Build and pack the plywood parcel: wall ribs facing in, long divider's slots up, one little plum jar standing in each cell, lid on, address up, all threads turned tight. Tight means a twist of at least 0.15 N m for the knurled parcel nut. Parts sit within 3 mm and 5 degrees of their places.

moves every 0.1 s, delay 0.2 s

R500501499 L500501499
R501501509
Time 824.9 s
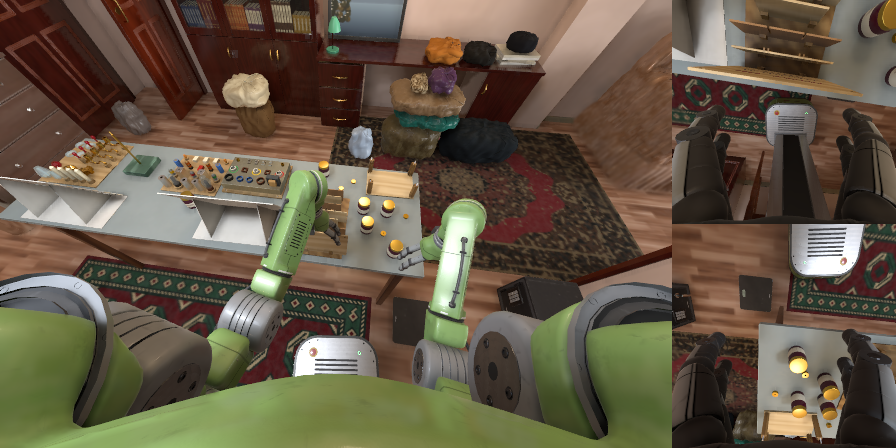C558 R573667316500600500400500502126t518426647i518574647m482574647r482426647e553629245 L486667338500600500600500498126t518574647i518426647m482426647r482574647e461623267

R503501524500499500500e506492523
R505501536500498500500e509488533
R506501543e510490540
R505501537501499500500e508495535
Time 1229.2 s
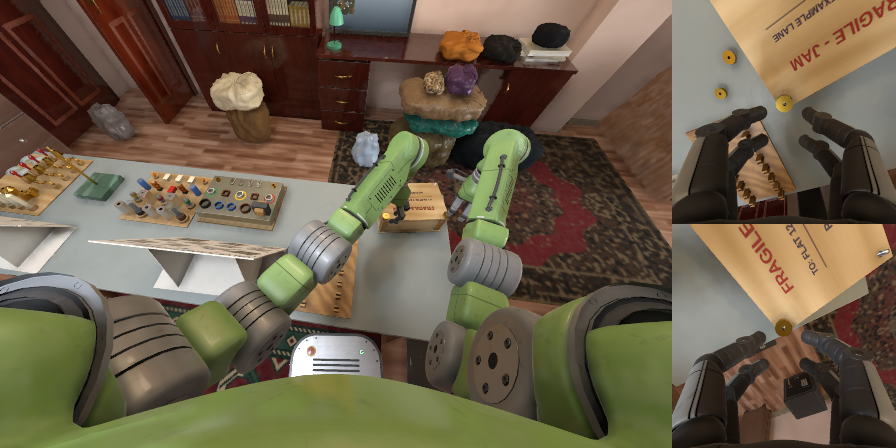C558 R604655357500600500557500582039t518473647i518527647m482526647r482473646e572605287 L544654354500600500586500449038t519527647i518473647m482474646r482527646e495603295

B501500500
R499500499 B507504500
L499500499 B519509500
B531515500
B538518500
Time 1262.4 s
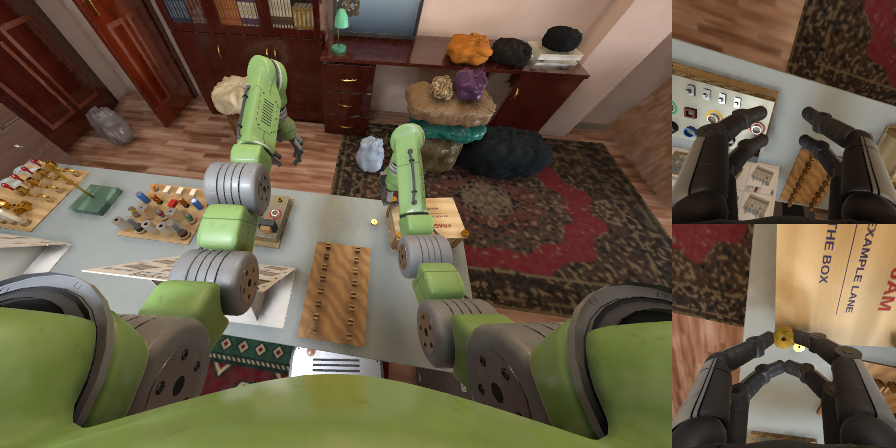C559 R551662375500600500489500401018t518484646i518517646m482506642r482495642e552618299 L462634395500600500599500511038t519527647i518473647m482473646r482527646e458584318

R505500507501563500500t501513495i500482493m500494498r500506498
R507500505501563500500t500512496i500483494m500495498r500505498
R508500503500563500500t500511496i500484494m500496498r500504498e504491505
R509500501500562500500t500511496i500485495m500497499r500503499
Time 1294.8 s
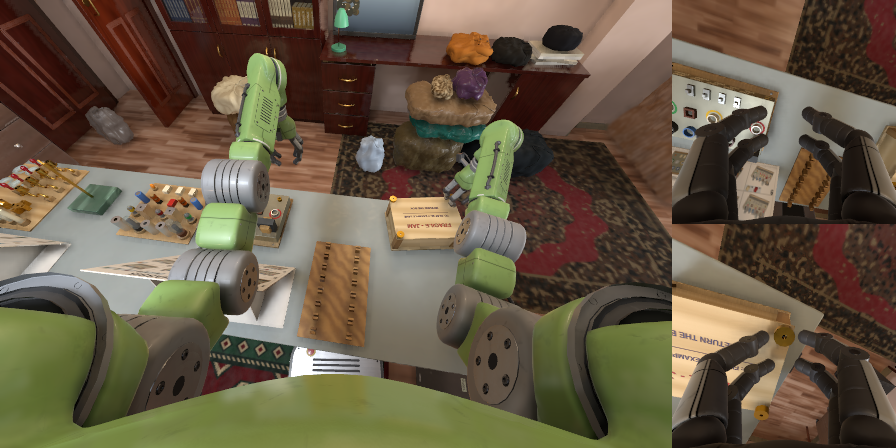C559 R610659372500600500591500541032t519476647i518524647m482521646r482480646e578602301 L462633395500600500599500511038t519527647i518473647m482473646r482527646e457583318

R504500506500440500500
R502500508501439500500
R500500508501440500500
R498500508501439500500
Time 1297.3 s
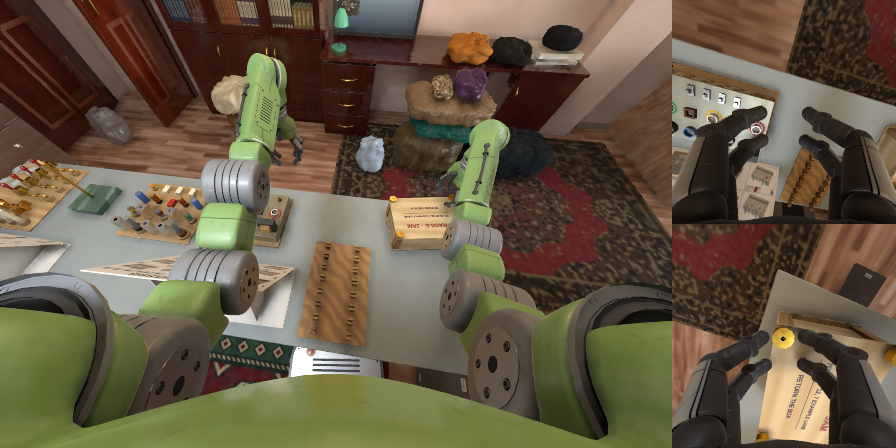C559 R604661375500600500524500403031t519477647i518523647m482523646r482477646e576614304 L462633395500600500599500511038t519527647i518473647m482473646r482527646e457583318

Rt500506500i500494500m500495500r500505500
R499500499500501500500i500494500
Rt500506500i500494500m500495500r500505500
Rt500501499i500499499m500495500r500505500
R499500499500504500500t500505498i500492497m500494498r500506498
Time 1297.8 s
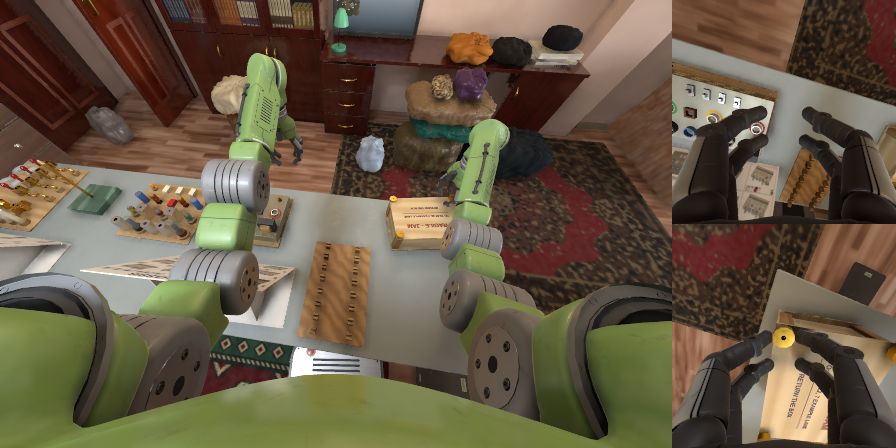C559 R604661375500600500523500403022t519481647i518519647m482519646r482481646e576614304 L462633395500600500599500511038t519527647i518473647m482473646r482527646e457583318

R499500502500524500500t500513495i500481492m500485494r500515494
R500500506500546500500t500519492i500473487m500478489r500522489
R501500508500559500500i500475489m500483492r500517492
R503500508500562499500t500517493i500476490m500490495r500510495
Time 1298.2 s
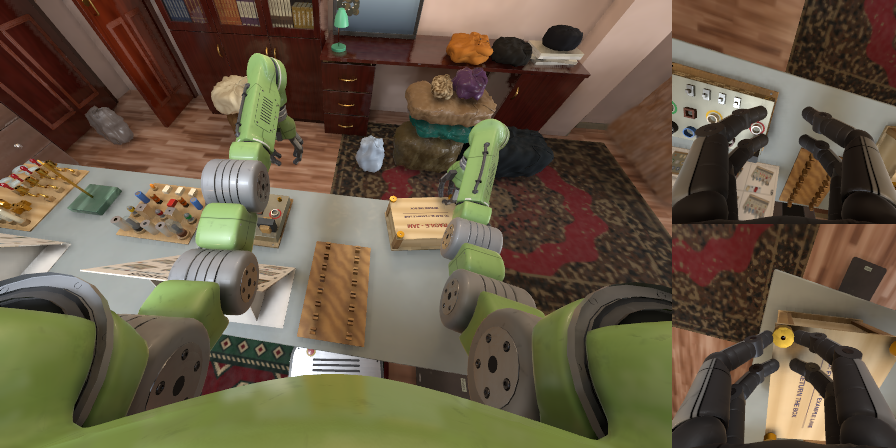C559 R604661376500600500501500400018t519483647i518517646m482508643r482492643e576612305 L462633395500600500599500511038t519527647i518473647m482473646r482527646e457583318

R505500506500563499500t500516494i500478491m500492497r500508497
R506499505501563500500t500515495i500479492m500493498r500507498
R508500503501563500500t500514495i500481493m500494498r500506498
R508500501500563500500t500513495i500482493m500495498r500504498
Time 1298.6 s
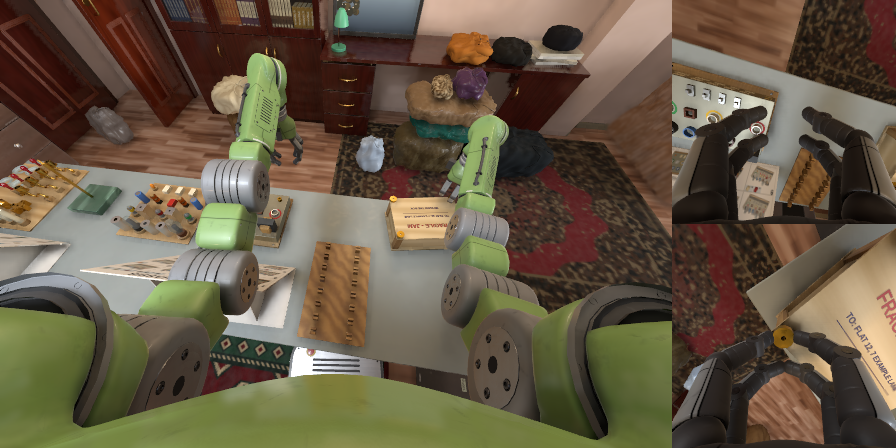C559 R605661379500600500423500436018t519483647i518517646m482506642r482494642e578606307 L462633395500600500599500511038t519527647i518473647m482473646r482527646e458583318

R508500499500563500500t500511496i500484494m500498499r500502499e505489505
R508500497500563500500t500510496i500486495m500499499r500501499e505493502
R508500495500563500500t500509497i500488496m500501500r500499500
R507500493500563500500
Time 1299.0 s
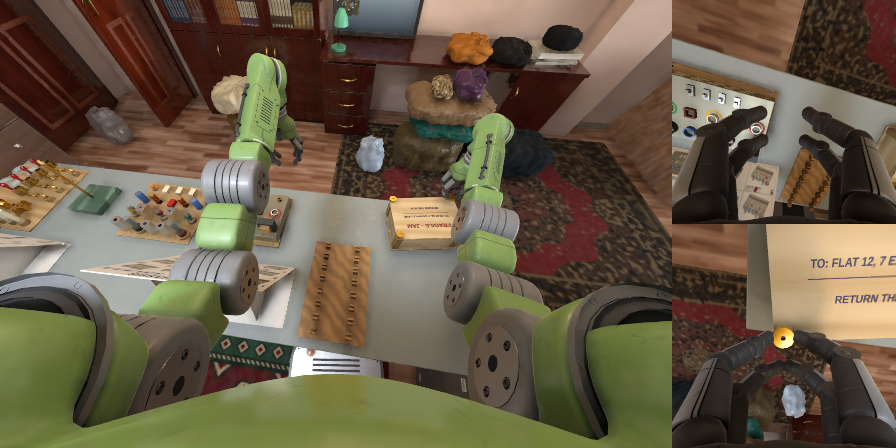C559 R609661380500600500402500520018t518483647i518517647m482506643r482493643e580603308 L462633395500600500599500511038t519527647i518473647m482473646r482527646e457583318

R505500491500563500500i500488496m500501500
R503500490500563500500
R501500489500563500500
R499500489500563500500
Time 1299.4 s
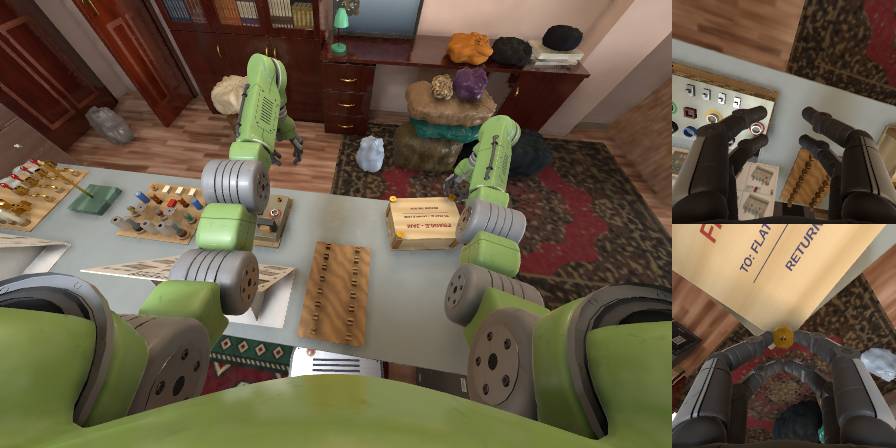C559 R612661378500600500455500589019t518483647i518517647m482508643r482492643e581601306 L462633395500600500599500511038t519527647i518473647m482473646r482527646e457583318

R497500489500563500500
R495500490500563500500e497498496
R493500491500563500500
R491500493500563500500
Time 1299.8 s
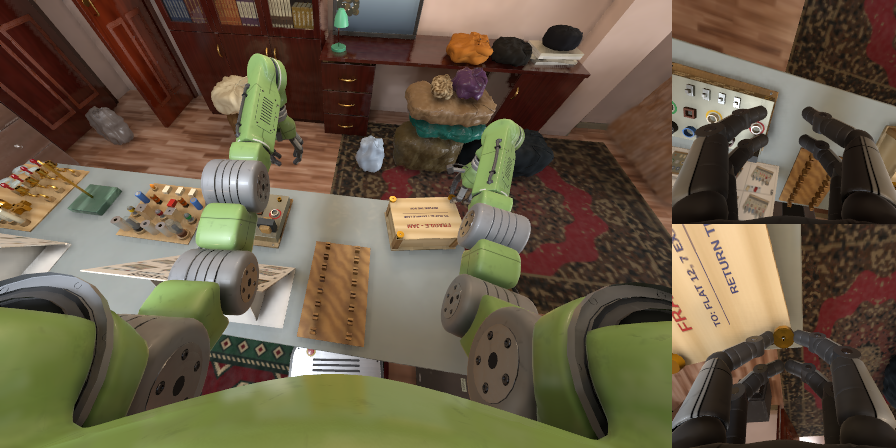C559 R612661374500600501541499591019t518483647i518517647m482508643r482492643e579601302 L462633395500600500599500511038t519527647i518473647m482473646r482527646e457583318

R490500495500563501500e496495499
R490500496500563501500e496498500
R489500498500563500500t501508497i499488496
R489500501500563500500i499488496e496497502
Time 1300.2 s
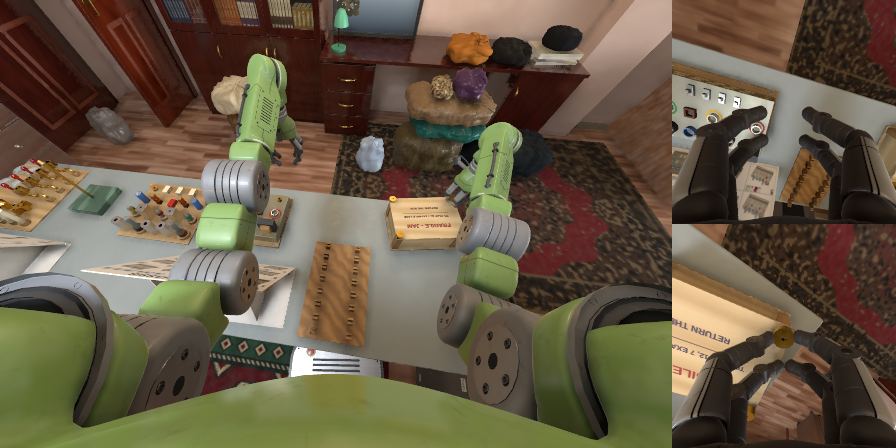C559 R610661372500600500594500535019t518483647i518517647m482508643r482492643e578600301 L462633395500600500599500511038t519527647i518473647m482473646r482527646e457583318

R490500503500563500500i499488496e497497505
R491500504500559500500i498488496e498498506
R495500503500538500500i498488496e499497505
R498500501500515500500i498488495e500498503
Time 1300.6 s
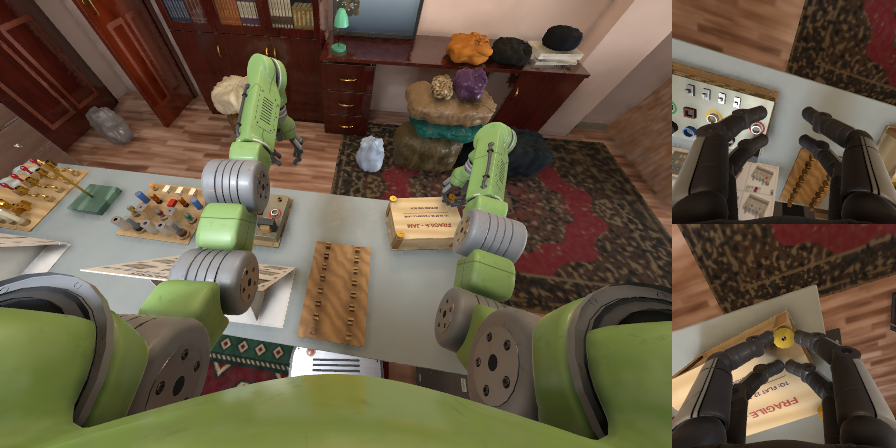C559 R605661373500600500580500440019t519483647i518518647m482508643r482492643e576599301 L462633395500600500599500511038t519527647i518473647m482473646r482527646e458583318

R499500499i498488495
Ri498488496
Rt500506498i499490497
R500500499500498500500t500502499i500497499
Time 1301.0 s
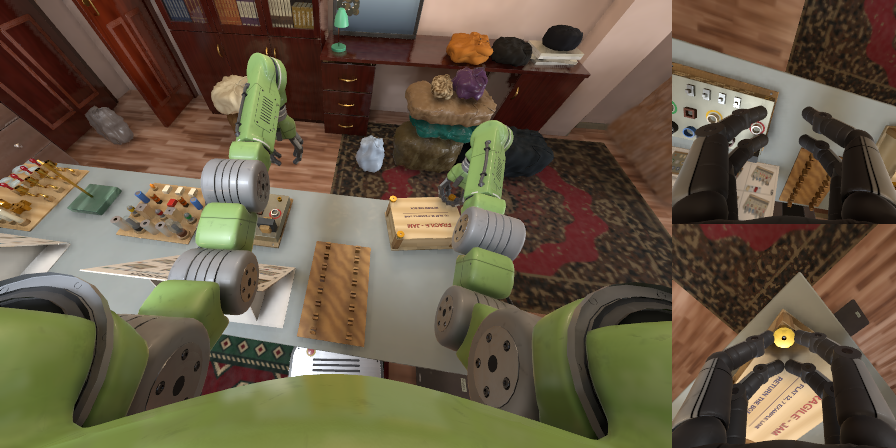C559 R605661373500600500564500423019t519483647i518518647m482508643r482492643e576599301 L462633395500600500599500511038t519527647i518473647m482473646r482527646e457583318

R500500498500496500500t500499500i500501500r500499500
R500499498500491500500t500499500i500501500m500502500r500498500
R501498497500485500500t500498500i500502500m500503500r500497500
R504497496500468500500t500498500i500502500m500504500r500497500
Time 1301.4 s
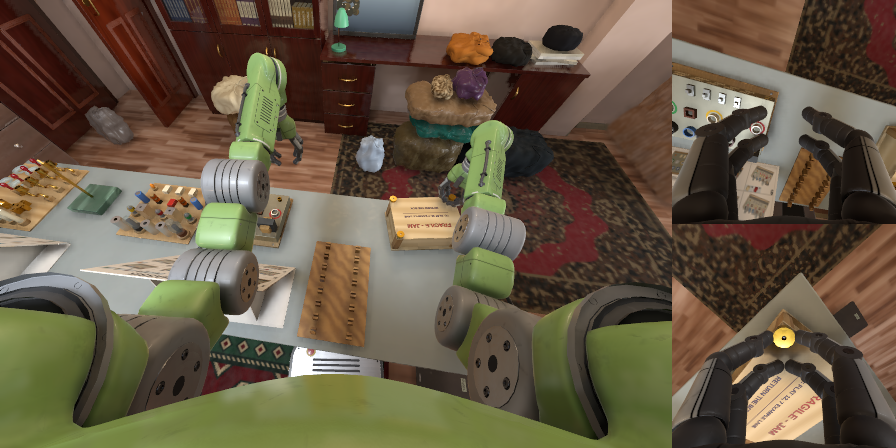C559 R605661373500600500569500428022t519482647i518519647m482508643r482492643e576599301 L462633395500600500599500511038t519527647i518473647m482473646r482527646e458583318

R506497495500452500500t500495500i500505500m500508501r500492501
R507499495500444500500i500504499m500510502r500490502
R508500497500442500500i500502500m500509503r500490503
R508500499500441500500i500500499m500507502r500493502
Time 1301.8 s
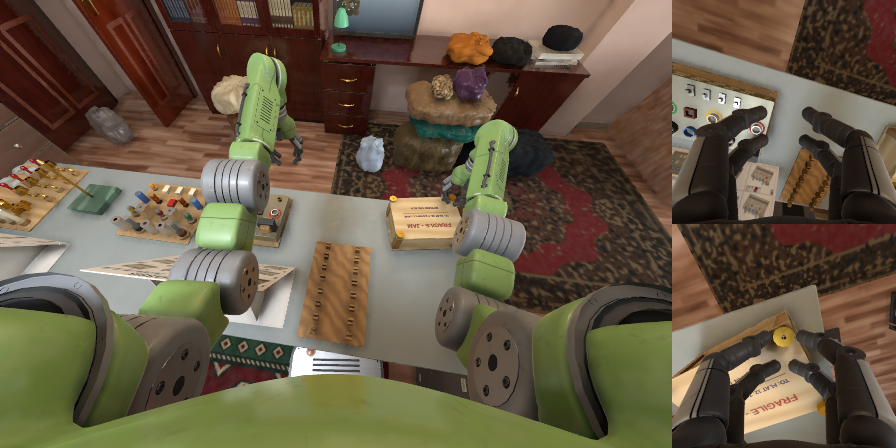C559 R607659372500600500598500478031t519477647i518524647m482516644r482484644e577601300 L462633395500600500599500511038t519527647i518473647m482473646r482527646e457583318

R508500502500441500500
R507500503500441500500r500498501
R506500504500441500500m500501501r500498501
R505500505500442500500m500501501
